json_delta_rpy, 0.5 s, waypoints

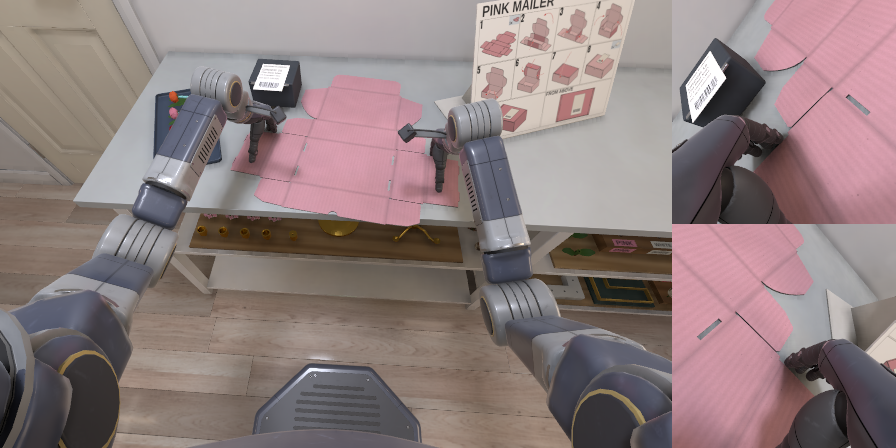R 613 -208 17, -7 -10 -99, 100 -6 -6, 96, tips 15 -12 123, 21 106 124, 4 109 125, -13 107 122, -28 104 102. L 677 219 17, -3 12 -99, -97 24 6, 96, tips 15 12 123, 21 -106 124, 4 -109 125, -13 -107 122, -28 -104 102. Base. Camera 104 4 563, 53 3 -85, 5 -100 0

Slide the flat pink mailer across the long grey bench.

{"right": {"position": {"x": -42.2, "y": -12.2, "z": -0.8}, "rotation": {"roll": 0.2, "pitch": 0.8, "yaw": 5.2}, "index": {"index_x": 0.0, "index_y": -0.5, "index_z": 0.2}, "middle": {"middle_x": 1.0, "middle_y": -4.0, "middle_z": 1.0}}, "left": {"position": {"x": -70.3, "y": -6.0, "z": -1.1}, "rotation": {"roll": 0.3, "pitch": 1.2, "yaw": 4.2}, "index": {"index_x": 0.1, "index_y": 0.7, "index_z": 0.2}, "middle": {"middle_x": 0.3, "middle_y": 5.1, "middle_z": 1.4}}, "base": {"forward": 0.1, "left": 0.1, "turn_left": 0.0}}
